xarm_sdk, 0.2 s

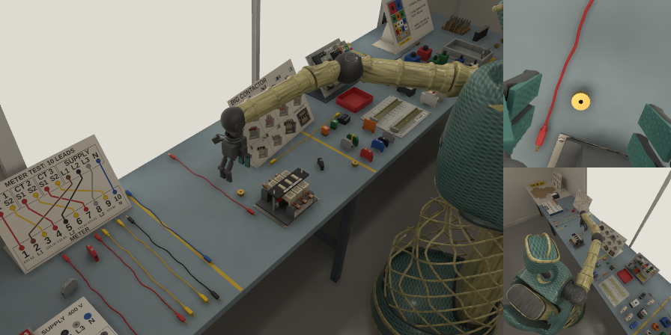R 886 260 116, 0 -1 -100, -35 -94 1, 90. Base. Camera 400 1469 1298, 25 -70 -67, -94 -33 0
arm.set_servo_cartesian([886.5, 260.3, 116.3, 179.6, 0.1, -20.5])
arm.set_gripper_position(682)
base.move(0.0, 0.0, 0.0)

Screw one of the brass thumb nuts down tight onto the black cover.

arm.set_servo_cartesian([888.9, 261.2, 101.2, 179.9, -0.2, -19.4])
